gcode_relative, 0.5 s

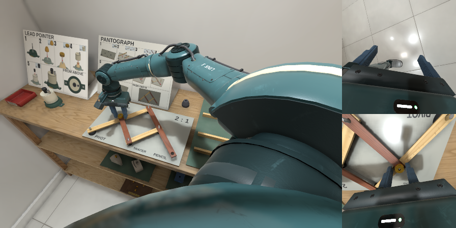R 580 -283 898, -1 0 -100, 83 56 -1, 35. L 200 254 547, -31 47 -82, 92 -6 -39, 110. Base. Head -48 46. Camera 82 -60 1427, 46 -52 -72, -75 -66 0

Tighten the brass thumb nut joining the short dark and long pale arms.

T1 G91 G1 X0.8 Y0.2 Z0.2 A0.3 B-0.5 C0.0 S0.0
